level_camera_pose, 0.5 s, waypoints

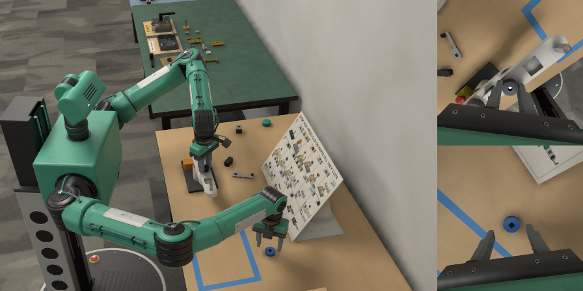R 161 1283 1155, 0 100 1, 95 0 -32, 60. L -59 1161 1428, 0 100 1, -63 1 -78, 28. Base. Camera 1325, 0 60 80, 100 1 0
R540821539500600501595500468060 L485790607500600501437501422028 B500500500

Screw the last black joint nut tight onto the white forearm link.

L485790607500600502402499519000
